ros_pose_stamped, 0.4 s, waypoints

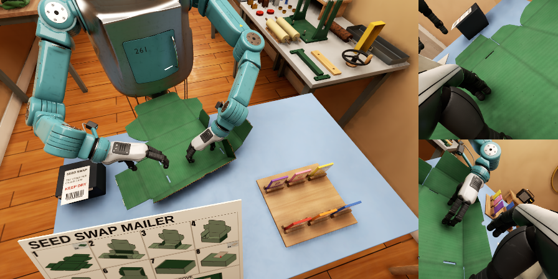R 552 -183 126, 11 22 -97, 42 87 24, 89, tips 15 -5 124, 21 99 125, 4 98 126. L 532 4 17, -4 -2 -100, 0 100 -2, 74, tips 15 -2 124, 21 -92 125, 4 -90 125. Base. Camera 887 -162 667, -50 28 -82, 49 87 0
right_pose: {position: {x: 0.5518, y: -0.1825, z: 0.1264}, orientation: {x: 0.222, y: 0.968, z: 0.118, w: 0.028}}
right_gripper: {position: 0.0892}
right_thumb: {thumb_x: 0.0151, thumb_y: -0.0055, thumb_z: 0.1243}
right_index: {index_x: 0.0211, index_y: 0.0995, index_z: 0.1250}
right_middle: {middle_x: 0.0042, middle_y: 0.0979, middle_z: 0.1255}
left_pose: {position: {x: 0.5320, y: 0.0040, z: 0.0172}, orientation: {x: 0.000, y: -1.000, z: 0.008, w: 0.022}}
left_gripper: {position: 0.0740}
left_thumb: {thumb_x: 0.0154, thumb_y: -0.0021, thumb_z: 0.1243}
left_index: {index_x: 0.0210, index_y: -0.0920, index_z: 0.1254}
left_middle: {middle_x: 0.0042, middle_y: -0.0901, middle_z: 0.1252}
base: {forward: 0.0000, left: 0.0000, turn_left: 0.000}

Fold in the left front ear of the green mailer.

right_pose: {position: {x: 0.5533, y: -0.1828, z: 0.1252}, orientation: {x: 0.222, y: 0.968, z: 0.118, w: 0.027}}
right_gripper: {position: 0.0714}
right_thumb: {thumb_x: 0.0150, thumb_y: -0.0121, thumb_z: 0.1232}
right_index: {index_x: 0.0155, index_y: 0.1053, index_z: 0.1239}
right_middle: {middle_x: 0.0061, middle_y: 0.0430, middle_z: 0.0792}
left_pose: {position: {x: 0.5320, y: 0.0069, z: 0.0047}, orientation: {x: 0.001, y: -1.000, z: -0.001, w: 0.028}}
left_gripper: {position: 0.0787}
left_thumb: {thumb_x: 0.0136, thumb_y: -0.0020, thumb_z: 0.1237}
left_index: {index_x: 0.0211, index_y: -0.0918, index_z: 0.1254}
left_middle: {middle_x: 0.0031, middle_y: -0.1000, middle_z: 0.1260}
base: {forward: 0.0002, left: 0.0000, turn_left: 0.000}
